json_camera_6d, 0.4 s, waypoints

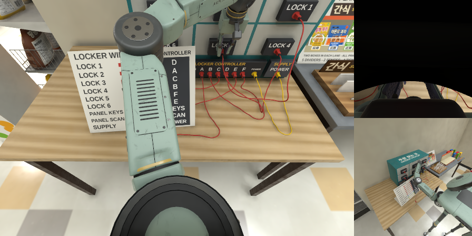R 190 -281 668, 0 39 92, 100 -2 1, 24. Base. Head 0 53. Camera 561, 0 -60 -80
{"arm": {"position": [0.190, -0.281, 0.668], "rotation": [-0.019, -0.919, 0.394, 1.000, -0.016, 0.010], "gripper": 0.024}, "base": [0.000, 0.000, 0.000], "head": [-0.001, 0.929]}

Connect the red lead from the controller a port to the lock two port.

{"arm": {"position": [0.180, -0.260, 0.626], "rotation": [0.180, -0.904, 0.388, 0.982, 0.144, -0.120], "gripper": 0.036}, "base": [0.000, 0.000, 0.000], "head": [-0.001, 0.929]}
